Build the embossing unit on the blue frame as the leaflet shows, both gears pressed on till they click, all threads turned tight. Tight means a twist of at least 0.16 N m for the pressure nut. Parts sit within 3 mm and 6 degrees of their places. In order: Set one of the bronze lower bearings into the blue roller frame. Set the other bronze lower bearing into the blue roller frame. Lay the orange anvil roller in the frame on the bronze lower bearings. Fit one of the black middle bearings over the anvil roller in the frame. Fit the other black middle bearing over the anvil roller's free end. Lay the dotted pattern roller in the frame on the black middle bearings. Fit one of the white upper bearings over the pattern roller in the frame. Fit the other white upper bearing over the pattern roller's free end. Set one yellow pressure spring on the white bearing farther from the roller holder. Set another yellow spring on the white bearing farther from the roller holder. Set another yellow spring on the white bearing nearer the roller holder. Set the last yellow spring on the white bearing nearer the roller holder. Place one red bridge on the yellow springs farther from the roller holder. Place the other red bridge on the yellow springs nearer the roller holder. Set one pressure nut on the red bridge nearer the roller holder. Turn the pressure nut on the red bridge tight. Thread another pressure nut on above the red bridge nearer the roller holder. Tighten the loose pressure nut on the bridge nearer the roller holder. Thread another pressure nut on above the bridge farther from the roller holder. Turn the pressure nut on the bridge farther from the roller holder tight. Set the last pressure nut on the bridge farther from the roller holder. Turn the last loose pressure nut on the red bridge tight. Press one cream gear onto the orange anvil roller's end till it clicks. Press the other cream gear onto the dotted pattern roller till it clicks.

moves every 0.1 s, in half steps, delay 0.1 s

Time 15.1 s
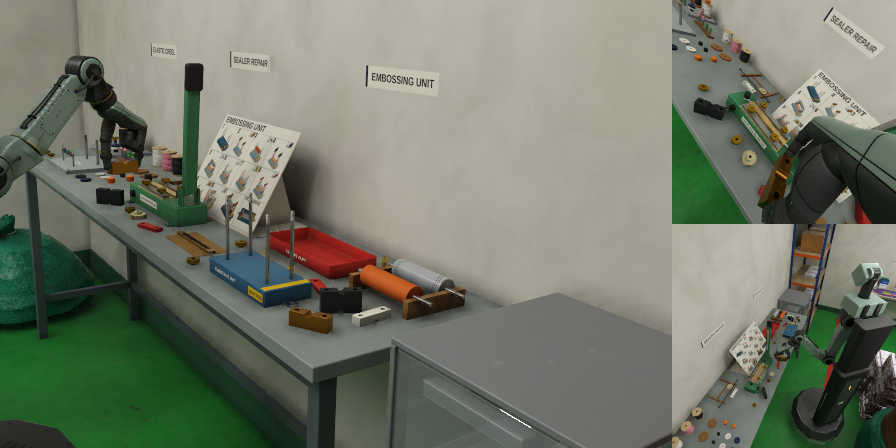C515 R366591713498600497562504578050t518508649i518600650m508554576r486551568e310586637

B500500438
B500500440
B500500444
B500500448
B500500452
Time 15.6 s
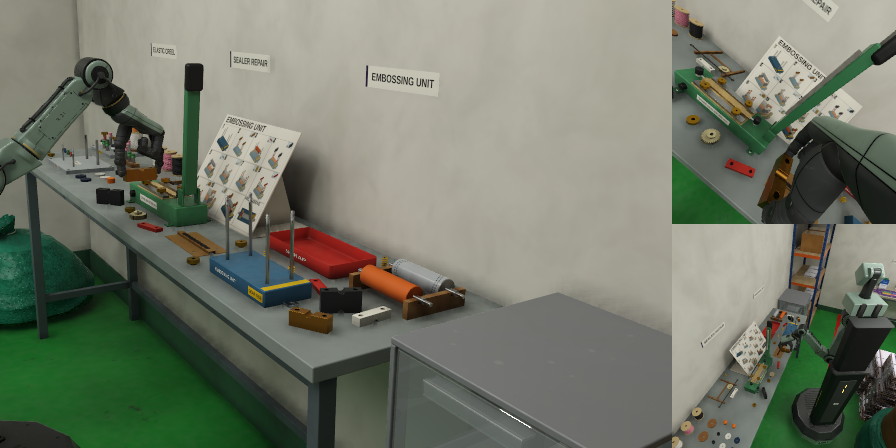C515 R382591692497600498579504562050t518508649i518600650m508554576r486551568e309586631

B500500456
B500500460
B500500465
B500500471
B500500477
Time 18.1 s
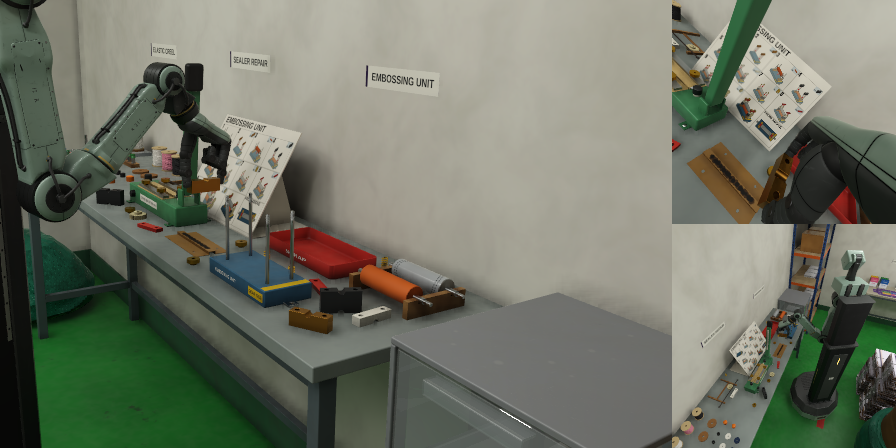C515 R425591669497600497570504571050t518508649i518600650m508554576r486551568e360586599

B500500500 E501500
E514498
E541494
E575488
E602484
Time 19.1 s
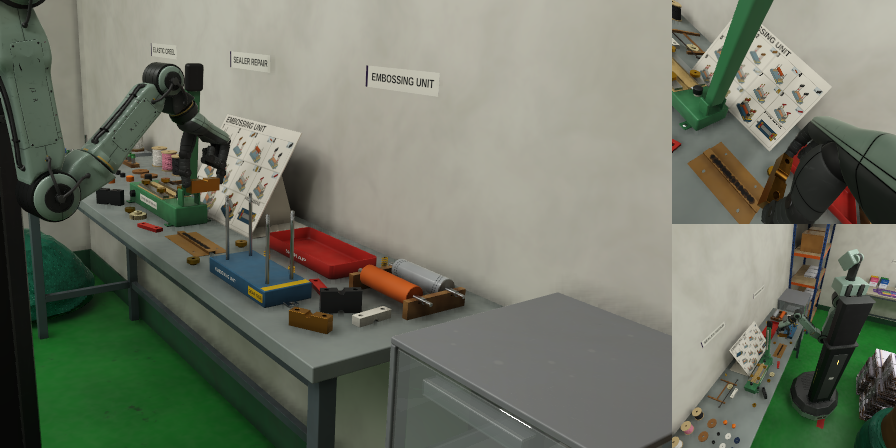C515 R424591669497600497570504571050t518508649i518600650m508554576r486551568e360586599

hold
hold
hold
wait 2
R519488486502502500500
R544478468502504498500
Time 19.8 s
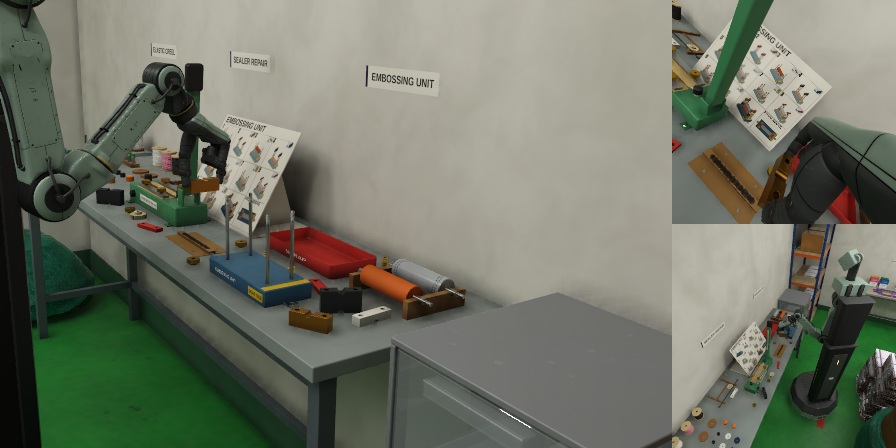C515 R424591669497600497570504571050t518508649i518600650m508554576r486551568e360586599

R561470454503506497500
R567464445503508495500
R567462437503508495500
R566462432504508493500
R563464428502506492500
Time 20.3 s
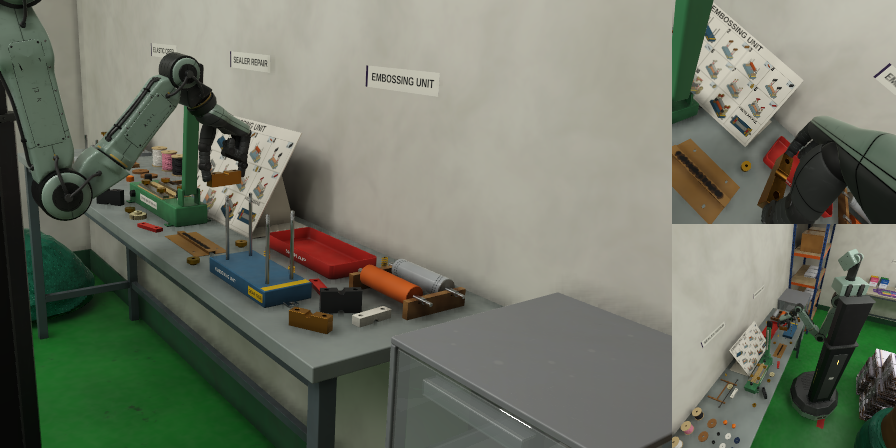C515 R440583657500600501575499567050t519508649i518600650m508554576r486551568e367585600

R559466425499506494500
R558476422499506496500t502543493
R558486420498506498500
R554494418496506501500
R553498415495506503500
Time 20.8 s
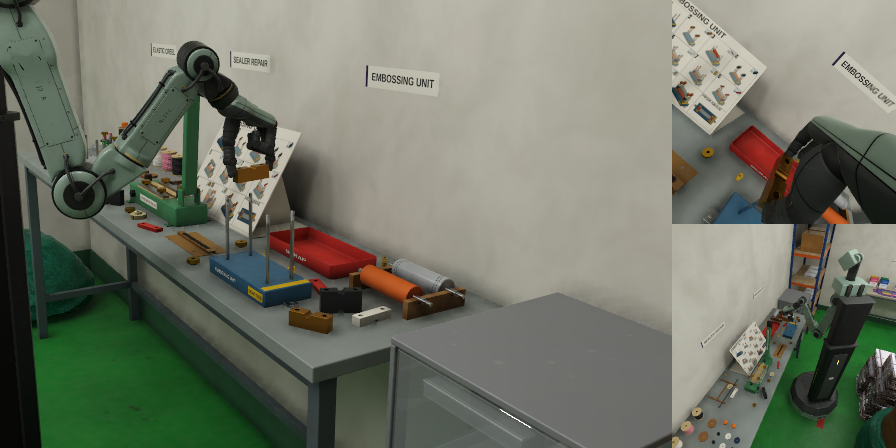C515 R457576636505600502578495562050t518508649i518600650m508554576r486551568e377583598

R549500412497506503500
R544500409497506503500
R539498406497506503500
R532496407500504502500
R526500416500504502500
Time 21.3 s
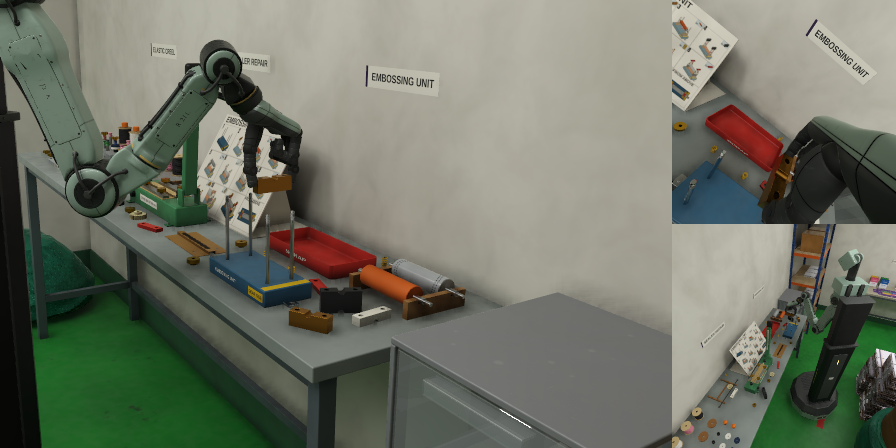C515 R470576611501600500581499558050t518508649i518600650m508554576r486551568e388580591

R519506428
R510514453
R505516477
R501510494
R500502500
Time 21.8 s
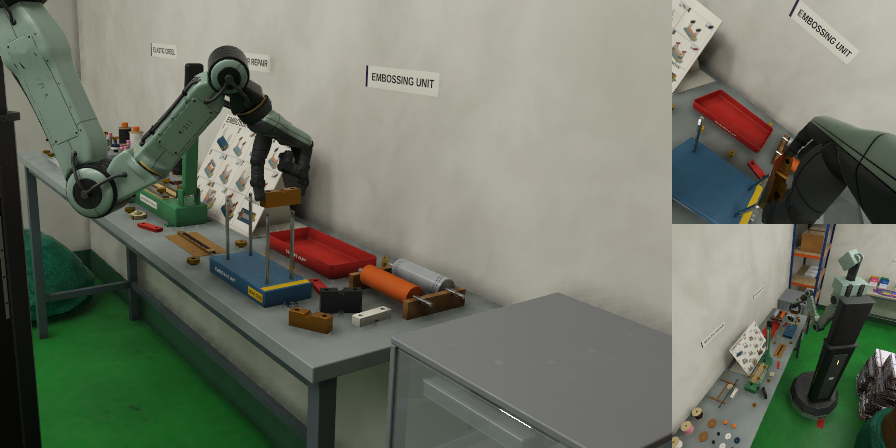C515 R475579594500600500582500557050t518508649i518600650m508554576r486551568e390579585

R498498502500502500500
hold
R500498500
hold
R500502500
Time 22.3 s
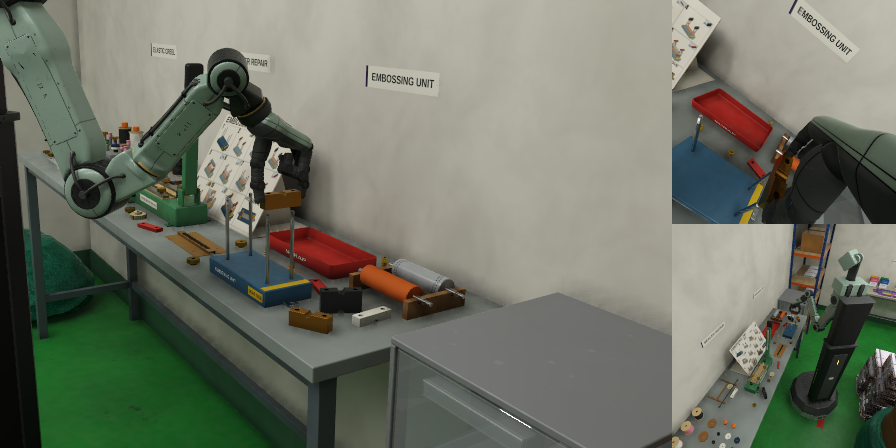C515 R475580594500600500583500556050t518508649i518600650m508554576r486551568e389579585

R498506500
R496508499
R498508500
R500508500
R500508500
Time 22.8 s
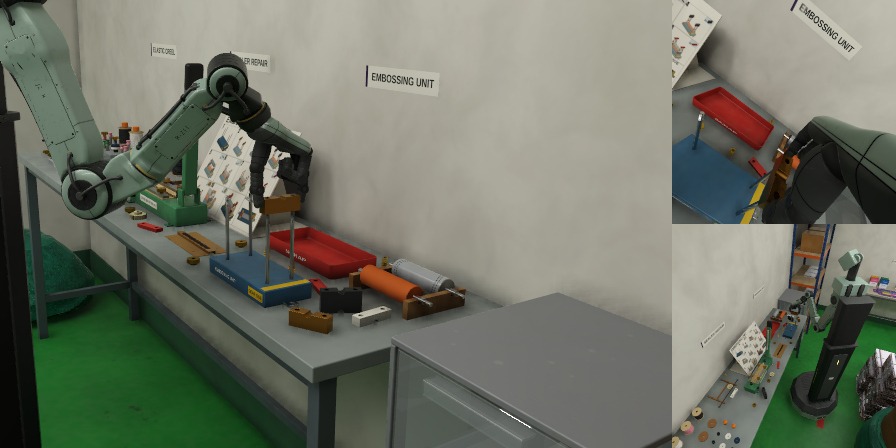C515 R475582594500600500583500556050t518508649i518600650m508554576r486551568e388580585

R500508500
R498508500
R498510502
R500510500
R500508500
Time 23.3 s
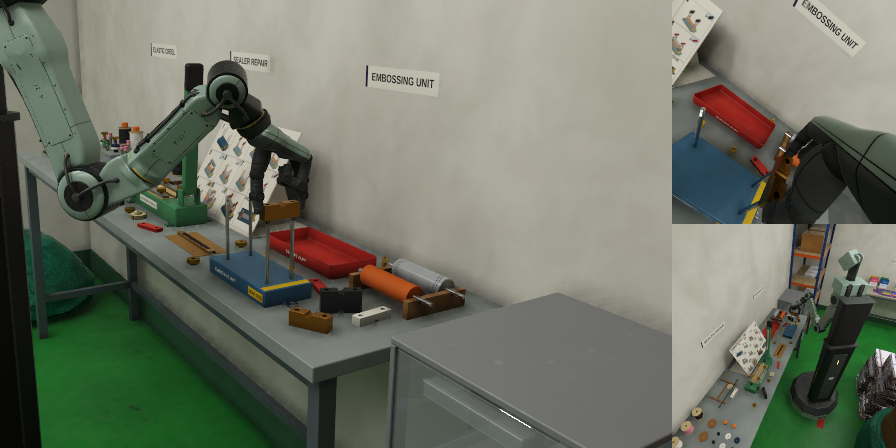C515 R475586594500600500583500556050t518508649i518600650m508554576r486551568e386580586

R500508500
R500508500
R500508500
R498508500
R498506500
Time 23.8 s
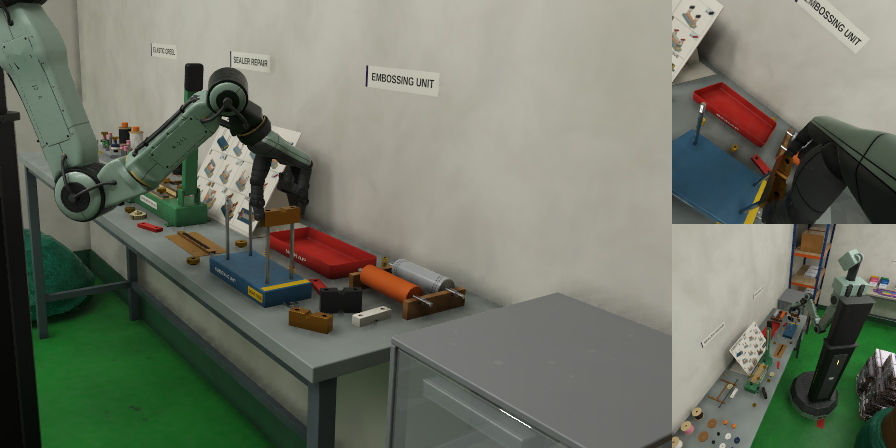C515 R475589594500600500583500556050t518508649i518600650m508554576r486551568e384581586

hold
hold
hold
R500500498509500506500
R503502497520500512500
R506504493527500518500
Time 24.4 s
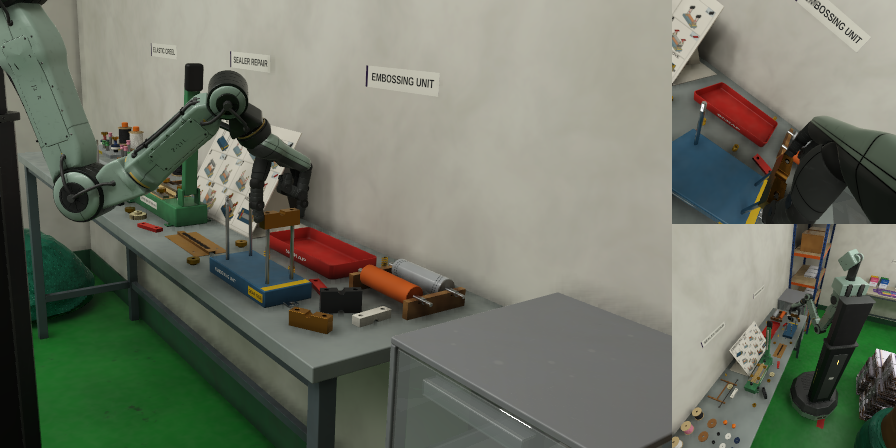C515 R475590594498600503583500556050t518508649i518600650m508554576r486551568e384581585

R506506493530500521500
R503508495530500521500
R503512495529500518500
R501532494521500515500
R501554496514500509500
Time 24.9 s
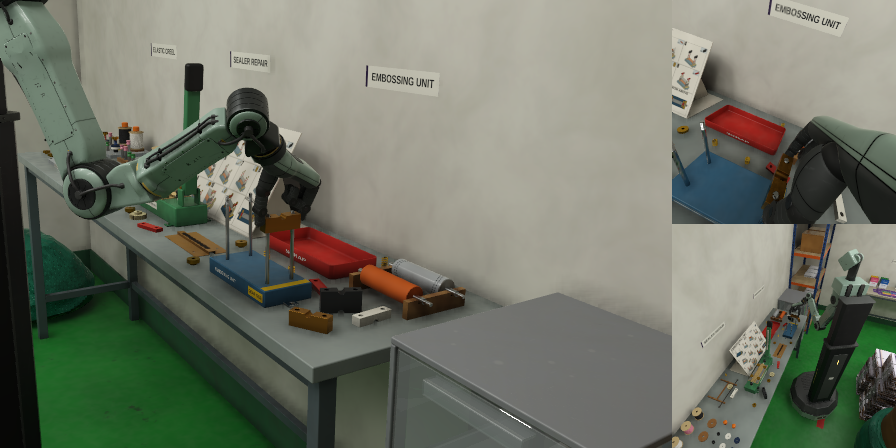C515 R476592593481594529583500556050t517508649i518600650m508554576r486551568e391578579

R500572500
R500580500
R500578500500500500500
R498570500
R498550500
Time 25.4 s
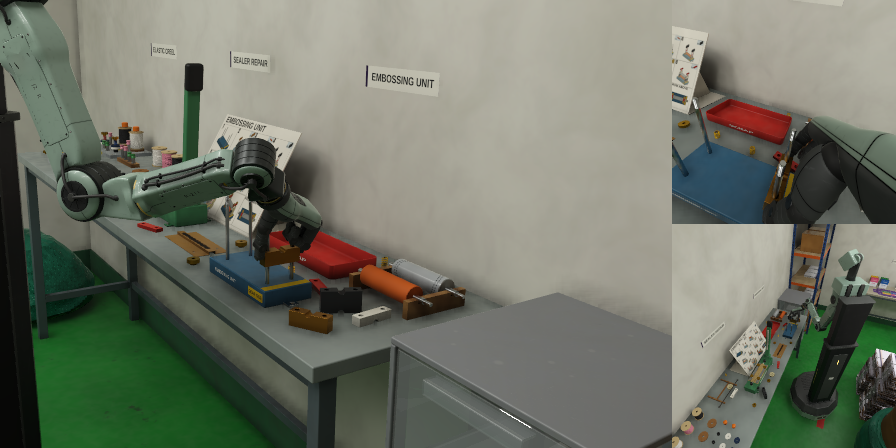C515 R476611593476591535583500556050t517508649i518600650m508554576r486551568e387579580

R500530500t503533496i505468495
R500514500t501511500i502489500
Rt500499500i499500500
Ri499500500
Rt499500500i499500500
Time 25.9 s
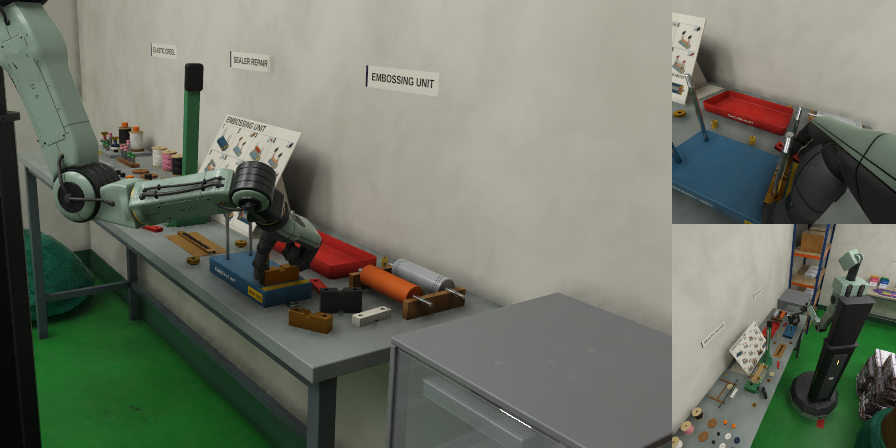C515 R476618593477591535583500556052t518507649i518601650m508554576r486551568e386580580

R500500500t499500500i500501500
Rt499498500i500503500
Rt501495500i501506500m500499504r500499503
Rt502494500i501509500m500498508r500499506
Rt502494500i501509500m500498509r500499506
Rt501497500i501505500m500499508r500499507
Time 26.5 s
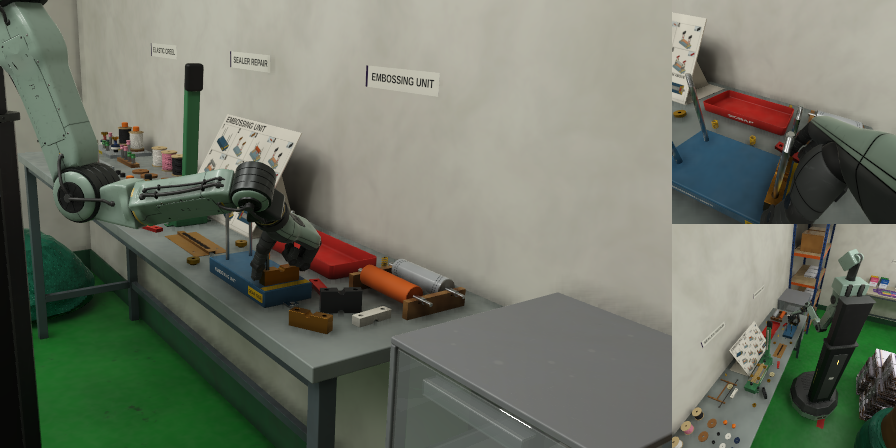C515 R476619593477591535583500556061t518501649i518608650m508553579r486551570e386580580

Rt501499500m500500506r501499506
Rr501498505
hold
Rt500501500m500500501
hold
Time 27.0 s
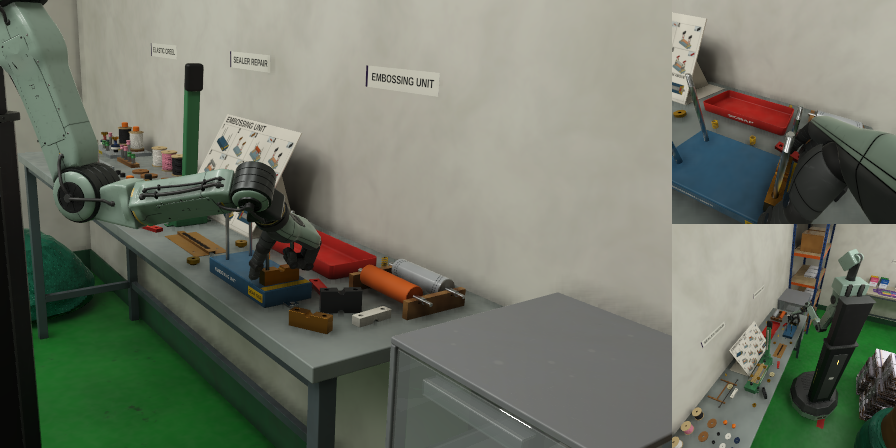C515 R476619593477591535583500556065t519498649i519613650m508552589r487548579e386580580

hold
R506472489
R515444479
R523426470500502500500
R524424466500504502500
R522446466500512502500
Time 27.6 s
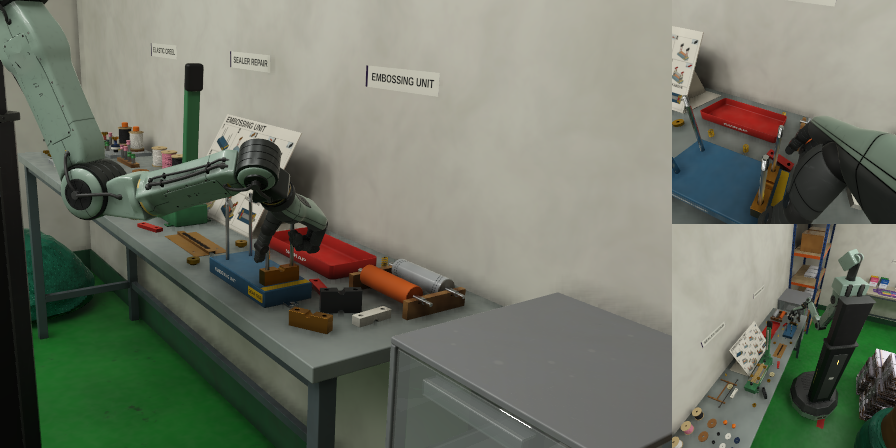C515 R479606588477591535584500555065t519499649i519613650m508552589r487548579e391578578

R519476467499522504500
R516504471499528504500
R516520471497534503500
R513528468497538503500
R513528466497538503500
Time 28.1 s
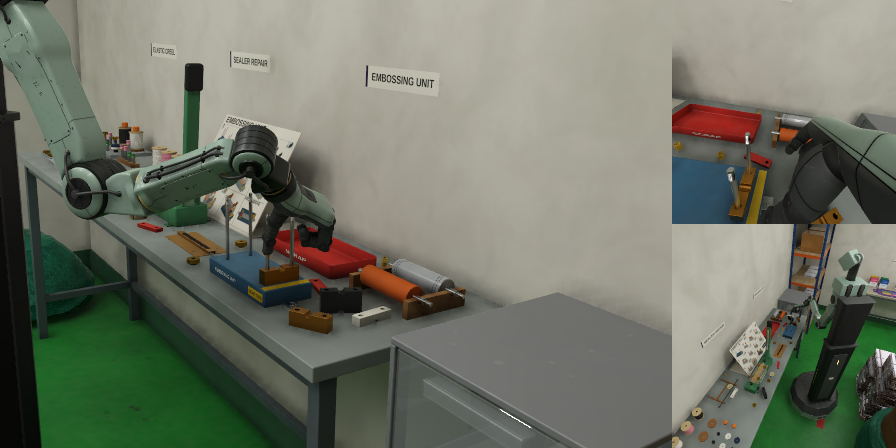C515 R485604580483590539595504532065t519499649i519613650m508552589r487548579e392577575

R512526464498536502500
R510526461498536500500
R509526459498538500500
R505524456498538500500
R505520456498538498500
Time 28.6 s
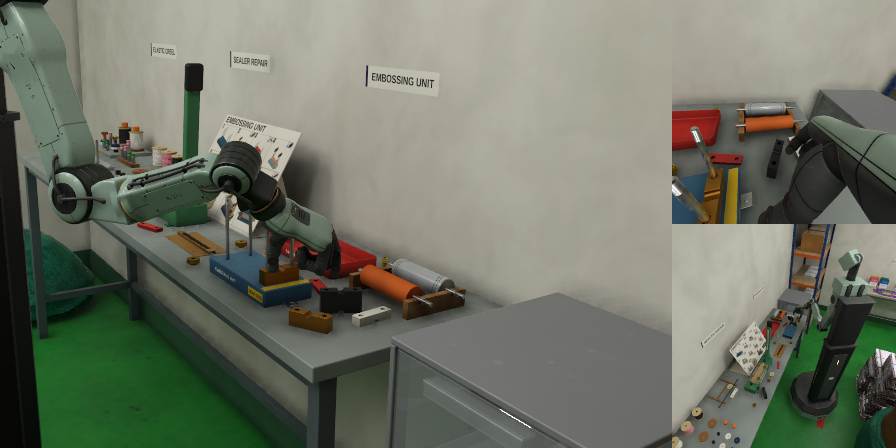C515 R488611569496591542600506497065t519499649i519613650m508552589r487548579e385580577

R504520454499536496500
R502520451499536496500
R500518453497536495500
R497514458497532495500
R497508469499524494500
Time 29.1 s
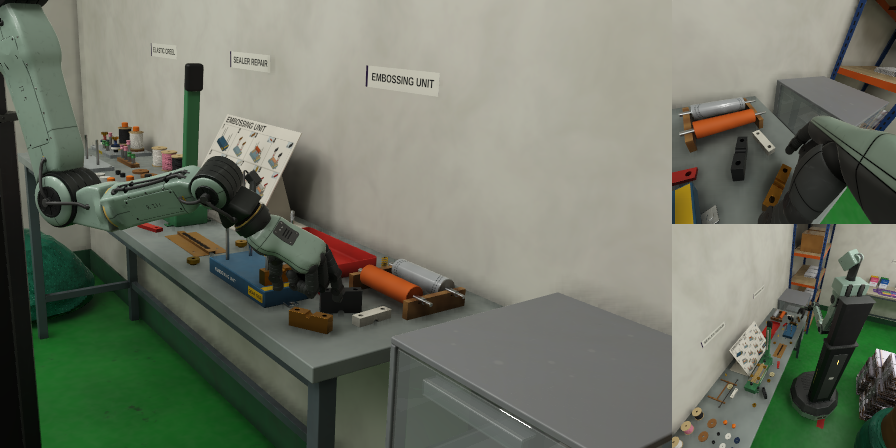C515 R490616556514591540593502463065t519499649i519613650m508552589r487548579e378582579

R498504481499512496500
R499502494498504500500
hold
hold
R503516507
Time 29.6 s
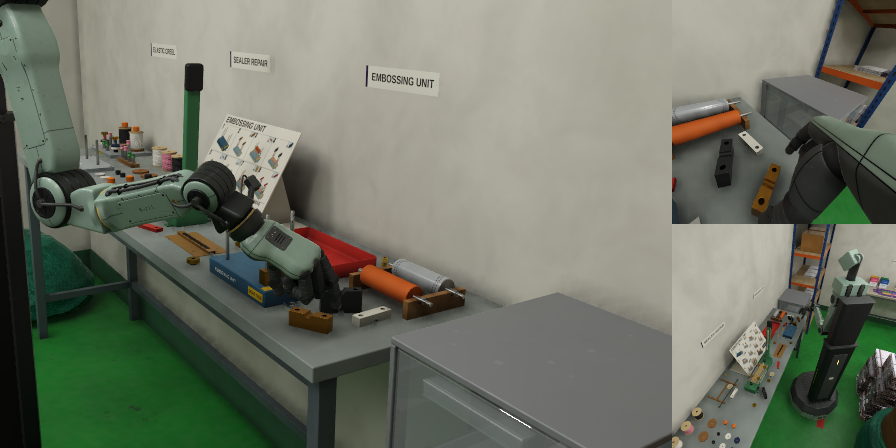C515 R490617552519591538589500455065t519499649i519613650m508552589r487548579e375583580

R504530511
R505534513500502500500
R505534513
R505530513
R506522511
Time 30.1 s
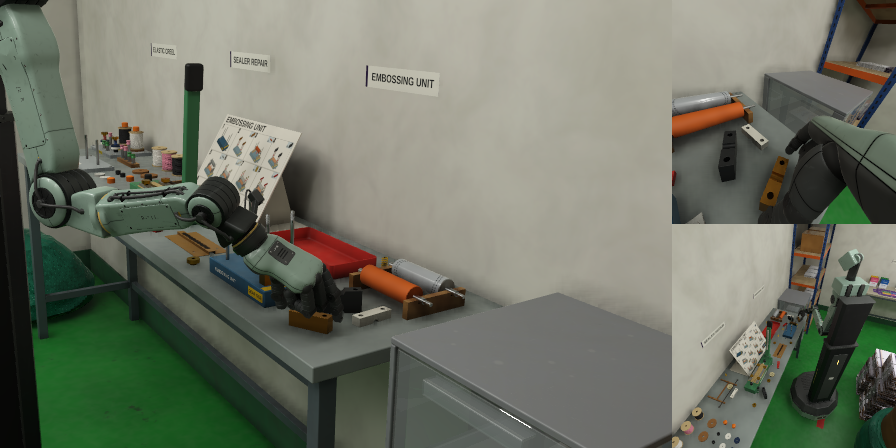C515 R491625555519591538589500455065t519499649i519613650m508552589r487548579e374583581

R503512505
hold
R500500500
Rt500502500i500499500
Rt500506500i500495500
hold
Rt500505500i500495500
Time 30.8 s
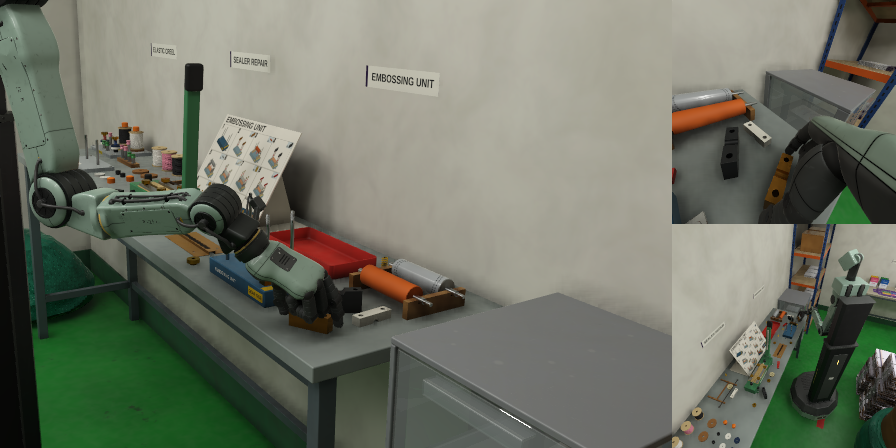C515 R491627556519591537589500455060t520502649i519610650m508552589r487548579e374583582

Rt500505500i500495500
Rt500505500i500495500
Rt500505500i500495500
Rt499500500i500495500
Rt500507500i501493500
Rt501524499i502477499m500500497r500501497
Rt503539495i504463495m500500496r500500496
Rt503543493i505460493
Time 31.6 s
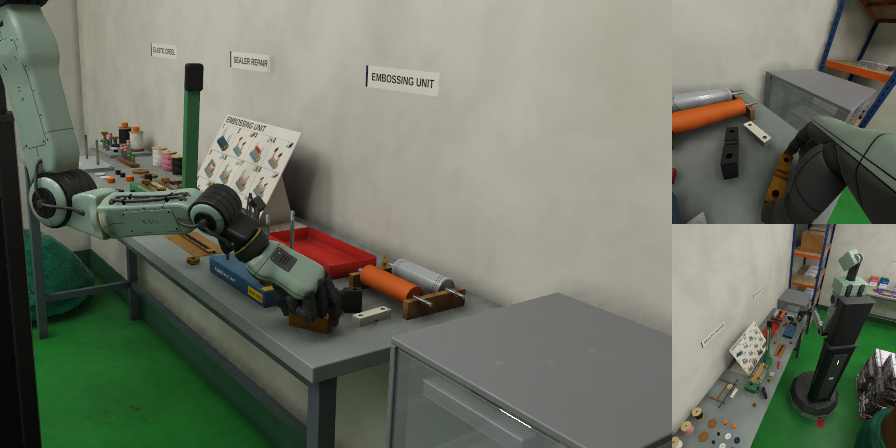C515 R491627556519591538589500455049t520509649i519602650m508552588r487549578e374583582

Rt503544492i505458492m500500496r500500497
Rm500500496r500500497
Rm500500496r500500497
Rm500500496r500500497
Rm500500496r500501497
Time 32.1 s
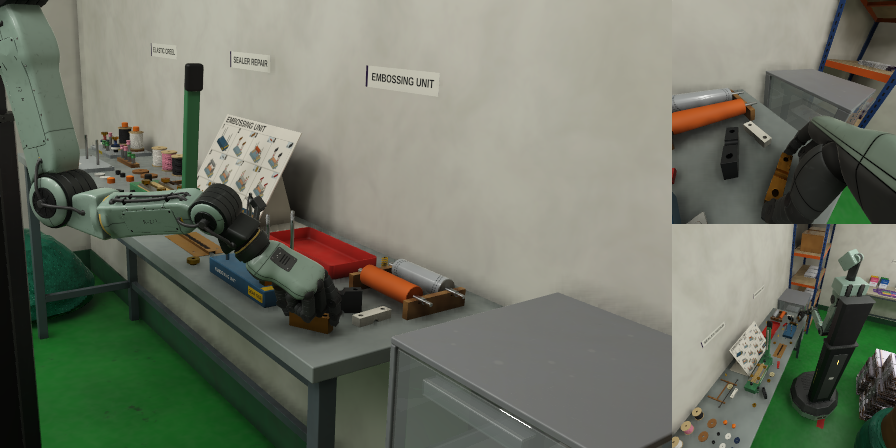C515 R491627556519591538589500455048t520510649i521602650m508552581r487548573e374583582

R500496500
R500476500m500501497r500501497
R502452502500498498500
R504426509501496496500
R506408520499492496500t505543491m500501499r499502499
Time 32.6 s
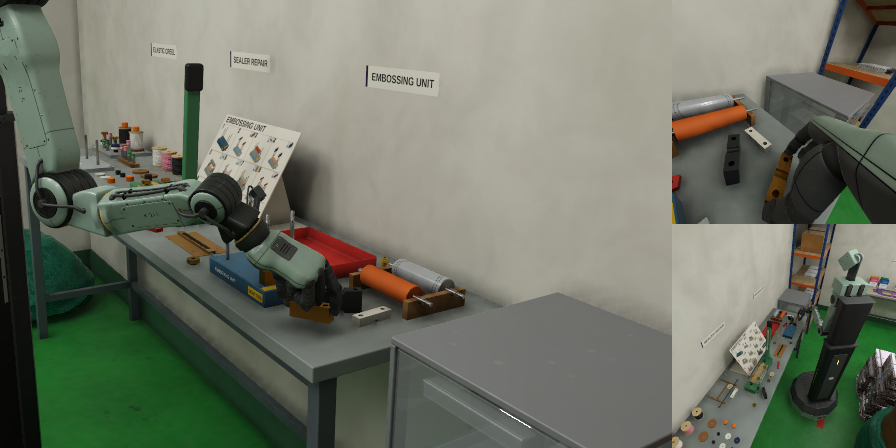C515 R492621557519590538590500455049t519510649i521602650m508553577r487550569e375583581

R511402535499484494500
R512404550499480494500
R509408555500478492500
R504408558498476489500
R497410561498474489500
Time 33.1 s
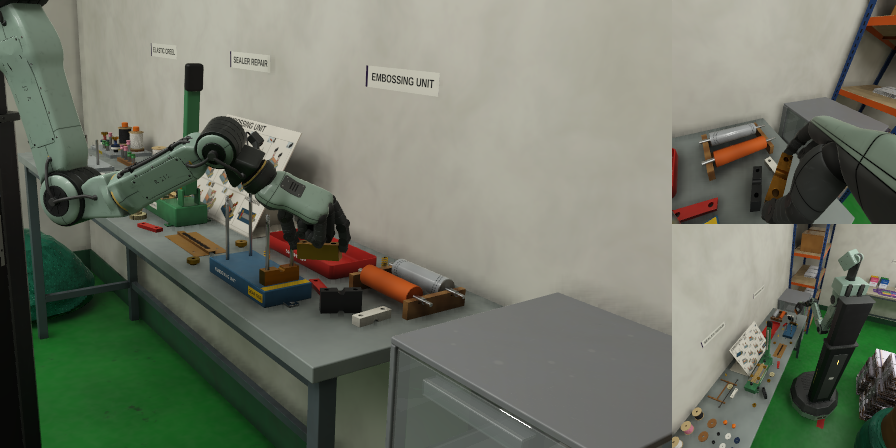C515 R494595569519590540595493470049t520510649i520602650m508554576r486552568e379582581

R492414564498474491500
R483432570499472496500
R473452580500470498500
R461470586500468500500
R452482590499468504500
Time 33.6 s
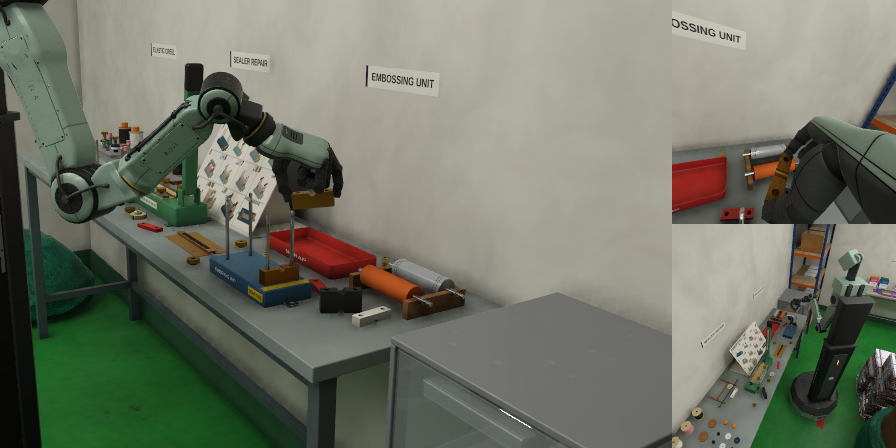C515 R489577588514590542599487496049t520510649i520602650m508554576r486552568e384581582

R446488591501468506500
R442492588501466506500
R435496582498464508500
R430500579498464508500
R427502574500466508500
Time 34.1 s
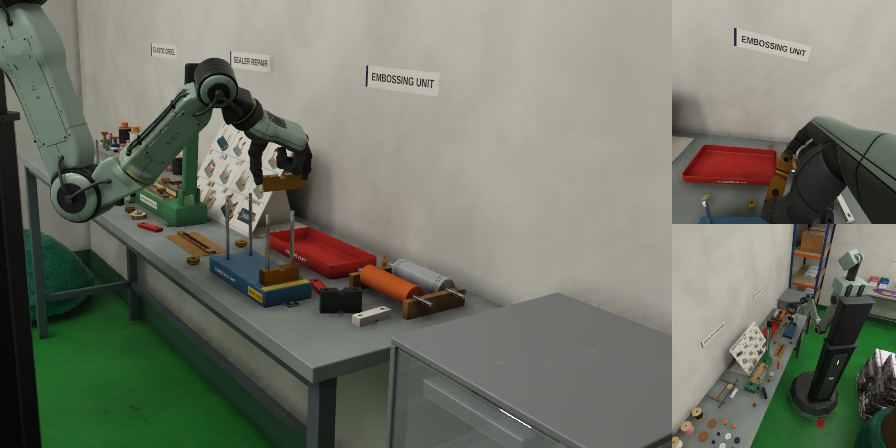C515 R472575612496591541596492527049t520510649i520602650m508554576r486552568e382582587

R424504570500466510500t505542492
R428508560498468510500
R437514548498472508500
R457520530499480504500
R477522513500488502500
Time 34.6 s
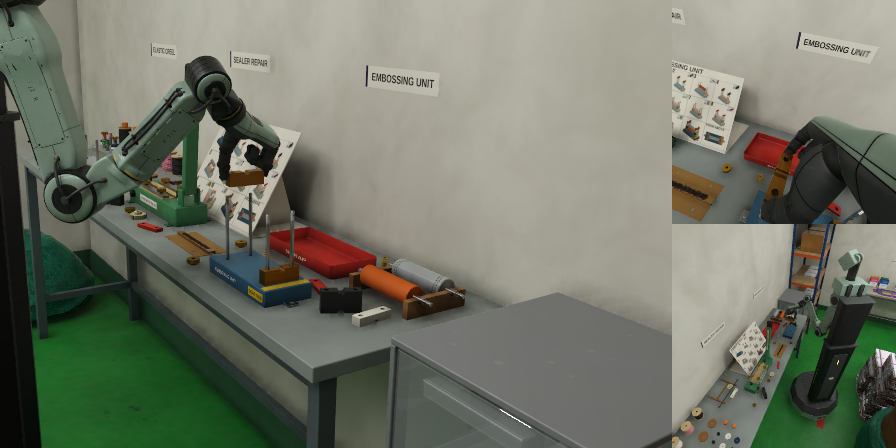C515 R452578628478591535584499554049t521510649i520602650m508554576r486552568e377583591

R491512504
hold
R500498500502500502500
hold
R500500500
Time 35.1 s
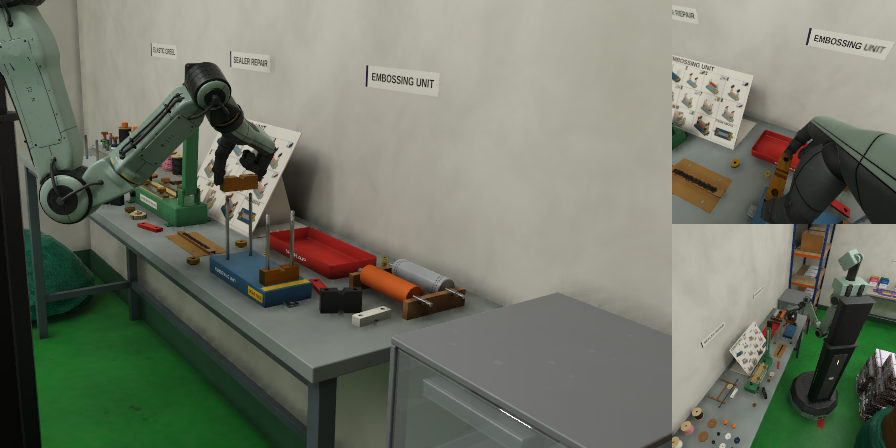C515 R450580629476591535583500556049t521510649i520602650m508554576r486552568e374584591

R500504500
R498506500
R498508500
R498510498
R498508498
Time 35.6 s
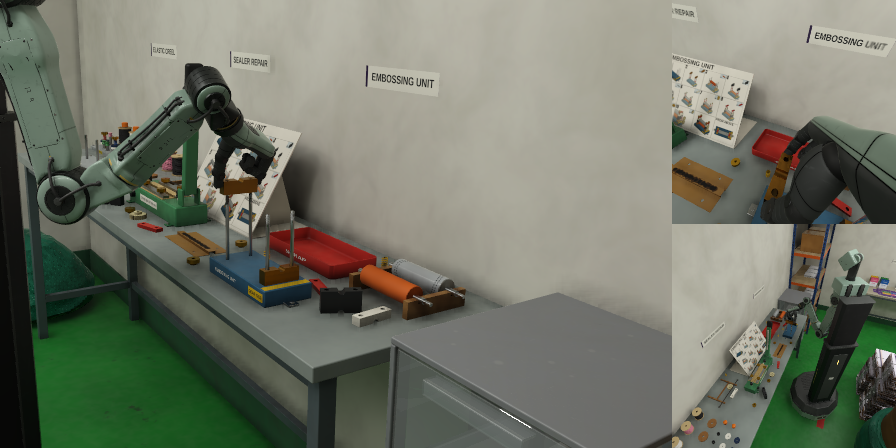C515 R450583629476591535583500556049t521510649i520602650m508554576r486552568e373584591

R498508500
R500510500
R500510500
R500510500
R498510500
